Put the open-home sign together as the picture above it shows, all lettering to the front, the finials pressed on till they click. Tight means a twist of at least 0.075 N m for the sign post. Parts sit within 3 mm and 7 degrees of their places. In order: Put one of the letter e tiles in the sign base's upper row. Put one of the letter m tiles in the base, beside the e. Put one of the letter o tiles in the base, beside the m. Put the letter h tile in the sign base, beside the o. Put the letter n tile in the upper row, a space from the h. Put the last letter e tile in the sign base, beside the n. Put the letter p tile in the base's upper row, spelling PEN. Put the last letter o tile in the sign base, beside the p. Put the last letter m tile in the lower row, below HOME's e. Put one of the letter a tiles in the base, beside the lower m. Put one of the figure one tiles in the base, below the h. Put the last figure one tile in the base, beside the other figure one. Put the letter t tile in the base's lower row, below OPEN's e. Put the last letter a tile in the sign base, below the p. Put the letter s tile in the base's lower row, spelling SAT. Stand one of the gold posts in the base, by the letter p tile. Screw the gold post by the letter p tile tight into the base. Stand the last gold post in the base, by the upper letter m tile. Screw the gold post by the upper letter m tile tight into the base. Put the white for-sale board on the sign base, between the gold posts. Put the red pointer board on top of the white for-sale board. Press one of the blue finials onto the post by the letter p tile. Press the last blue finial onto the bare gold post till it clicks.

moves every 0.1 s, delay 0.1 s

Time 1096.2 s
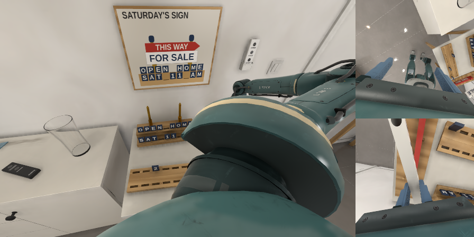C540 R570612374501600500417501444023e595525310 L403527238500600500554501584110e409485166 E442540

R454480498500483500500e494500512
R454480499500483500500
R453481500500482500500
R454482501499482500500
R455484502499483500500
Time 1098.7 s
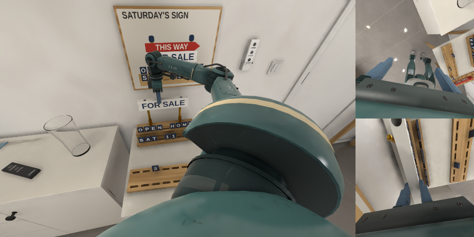C540 R472589394500600500517500401023e536542355 L403527238500600500554501584110e409485165 E442540

hold
hold
R499499508
R497499517501499499500
R496499522
R496500521
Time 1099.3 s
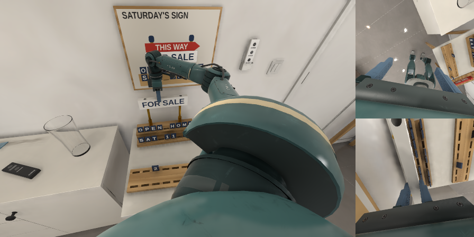C540 R471589399501600500518500402023e533543355 L403527238500600500554501584110e409485165 E442540

R498504514
R499507506
R500505501
hold
hold
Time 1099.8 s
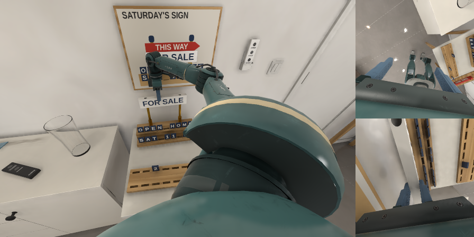C540 R470591404501600501518500402023e528543355 L403527238500600500554501584110e409485165 E442540

hold
R500501500
R500503500
R500504500
R500505500
R500506500
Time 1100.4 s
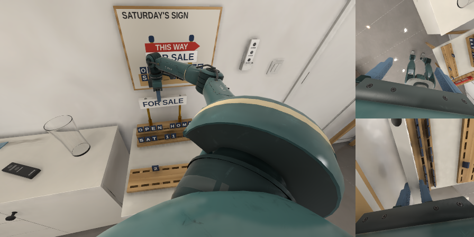C540 R470592404500600501518501402024e528544355 L403527238500600500554501584110e409485166 E442540

R500508500
R500504500
hold
hold
hold
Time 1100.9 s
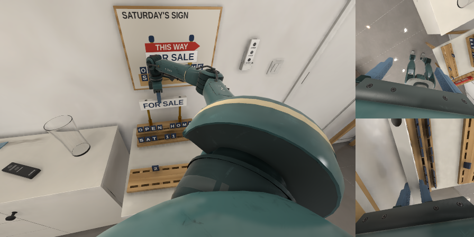C540 R471595404501600501518500402023e528544355 L403527238500600500554501584110e409485165 E442540

R500510500
R500520500
R500527500
R500530500
R500532500
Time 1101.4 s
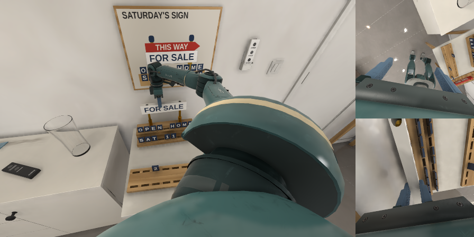C540 R471604404501600500518500402023e528547355 L403527238500600500554501584110e409485165 E442540

R500531500
R500525500
R500517500
R500508499
hold
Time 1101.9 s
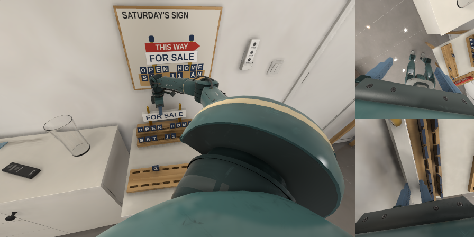C540 R471618404500600500517500402024e526552354 L403527238500600500554501584110e409485165 E442540

R500501500
hold
R500500500500500500500
hold
hold
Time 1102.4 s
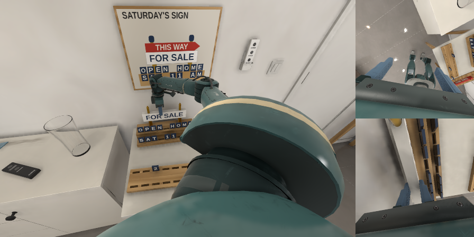C540 R471618404500600501517501402023e527552354 L403527238500600500554501584110e409485165 E442540

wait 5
R500500500500500500512
hold
hold
hold
hold
R500493500
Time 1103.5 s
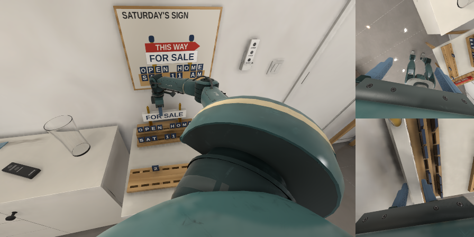C540 R471618404500600501517500402035e527552354 L403527238500600500554501584110e409485165 E442540

R500483500
R505474498500501500500
R514469495499505500500
R528472493499510500500
R541481489500515500500
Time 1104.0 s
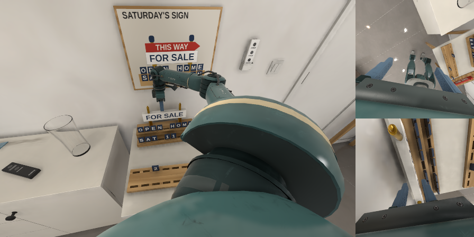C540 R475606403500600500512500401035e532548355 L403527238500600500554501584110e409485165 E442540

R549489486500518500500
R551494484500519500500
R550501481500519500500
R548508478499519500500
R546513477499519500500
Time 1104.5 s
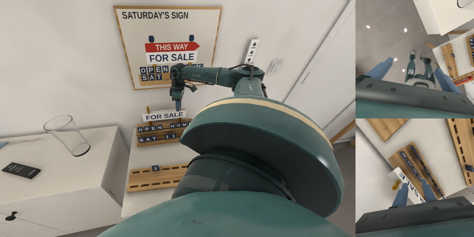C540 R502602394500600501478501403035e558540348 L403527238500600500554500584110e409485165 E442540

R546516476500519500500
R546516476500518500500
R545515476500518501500e529482474
R545516476500518501500e525483474
R545516476499518500500e521483475
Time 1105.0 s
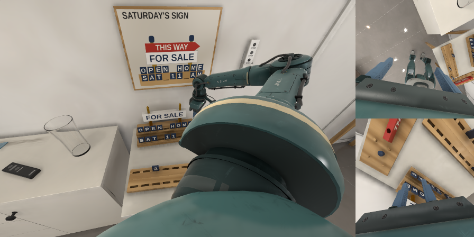C540 R527611381500600501445501417035e578528335 L403527238500600500554501584110e409485165 E442540

R546516476499518499500
R545516476500518500500
R545517476500519500500
R544517477500519500500
R541520479500518500500
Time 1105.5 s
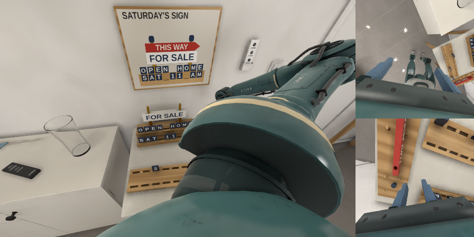C540 R553621368500600500419500442035e587519321 L403527238500600500554501584110e409485165 E442540

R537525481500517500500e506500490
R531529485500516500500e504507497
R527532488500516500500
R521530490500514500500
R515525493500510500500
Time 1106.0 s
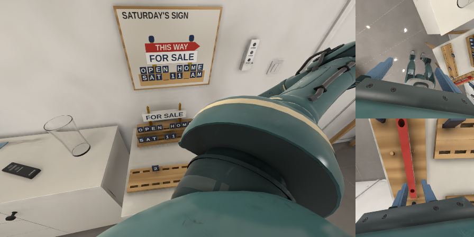C540 R571636359500600500404500471035e589519318 L403527238500600500554500584110e409485165 E442540

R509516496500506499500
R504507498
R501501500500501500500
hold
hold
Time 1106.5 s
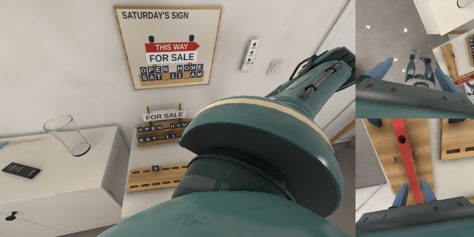C540 R574642358500600500402500479035e588523321 L403527238500600500554500584110e409485165 E442540

hold
hold
hold
R500500506
R499500512
R498500520
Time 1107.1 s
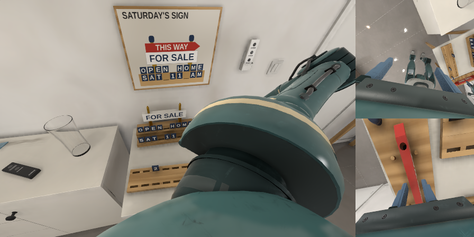C540 R574642360500600500402500479035e588523321 L403527238500600500554500584110e409485165 E442540

R499500524500499500500
R500500521
R500500515
R500500508
R500500503
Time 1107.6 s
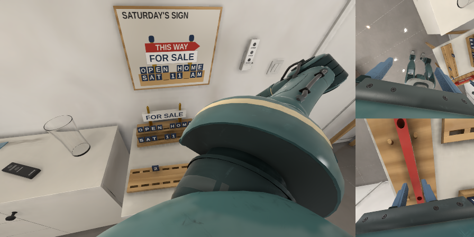C540 R573642370500600500402500478035e586527325 L403527238500600500554501584110e409485165 E442540

hold
hold
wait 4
R501505495e502503498
R501511491
R500515493
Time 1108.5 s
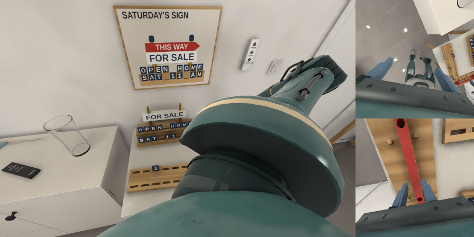C540 R574643369500600500402500478035e586527325 L403527238500600500554501584110e409485165 E442540

R500518497
R500518499
R500514500
R500508500
hold
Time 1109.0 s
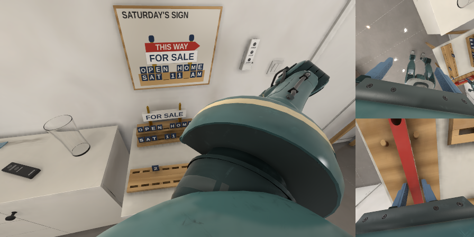C540 R574651367500600500402500478035e583532329 L403527238500600500554501584110e409485165 E442540

hold
R500499500500500500465
hold
hold
hold
hold
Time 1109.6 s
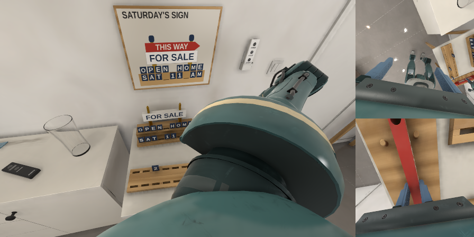C540 R574652367500600500402500478024e583532330 L403527238500600500554501584110e409485165 E442540

hold
R500499499
R500489499
R500477500
R500467500500498500500e513483481
R499460501500494500500e514481477
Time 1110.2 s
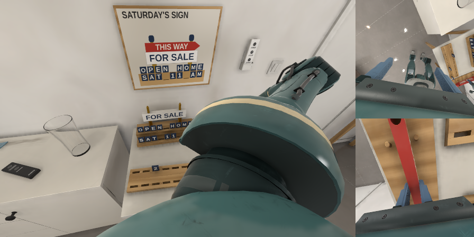C540 R574645367500600500403500477023e585529327 L403527238500600500554501584110e409485165 E442540

R496458501500489500500e512481477
R491459501500484500500e509482479
R482463502500482500500e505486486
R474467503499482500500
R466472504499482500500
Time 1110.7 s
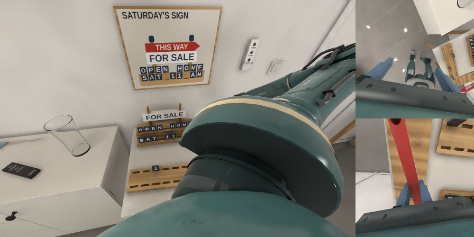C540 R568623368500600501412501453023e591519316 L403527238500600500554501584110e409485166 E442540

R461475504500482500500
R458476505500482500500
R458477505499483500500e495504510
R458479506499483501500e495509512
R458480507500483501500
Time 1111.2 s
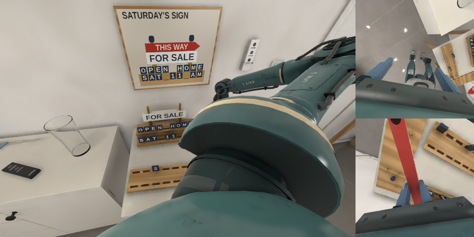C540 R546609370501600500433500426023e588517318 L403527238500600500554501584110e409485165 E442540

R458482507500483500500
R459485508500483500500
R460487510500483500500
R461488511500484500500
R461489512500485500500
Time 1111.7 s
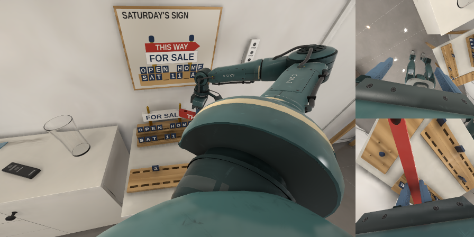C540 R523600375500600500461500408023e582522329 L403527238500600500554501584110e409485165 E442540

R462491512500485500500
R462493513500485500500
R462493513500485500500
R462493513500485500500
R462494514500485500500
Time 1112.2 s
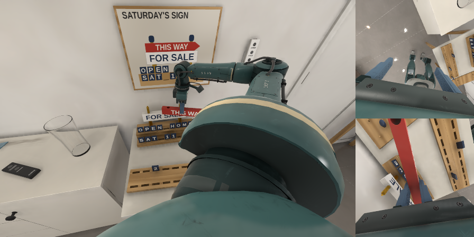C540 R502595381501600500490500401023e569533342 L403527238500600500554501584110e409485165 E442540

R462494514500485500500
R463494514500486500500
R465495516501489500500e464513513
R467497518501493500500
R471498520500496500500
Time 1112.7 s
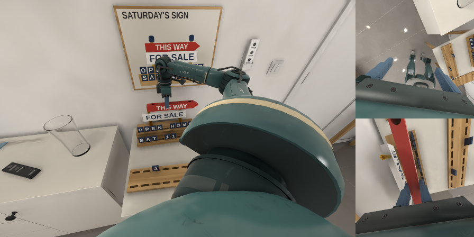C540 R484593389501600500513500401023e549544352 L403527238500600500554501584110e409485165 E442540

R476501519
R483505515
R489507510
R495505505501500501500
hold
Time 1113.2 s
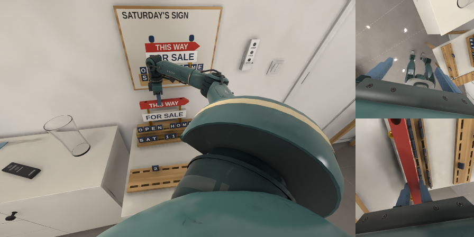C540 R471594397500600499517499401023e533547355 L403527238500600500554501584110e409485165 E442540

hold
R500499500
hold
hold
hold
R499499507
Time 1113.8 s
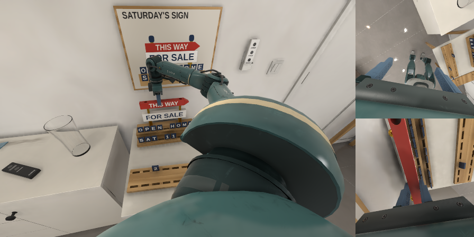C540 R471594398500600500517500401023e533548355 L403527238500600500554501584110e409485165 E442540

R498499514500499499500
R498501515
R498503512
R499505507
R500507502
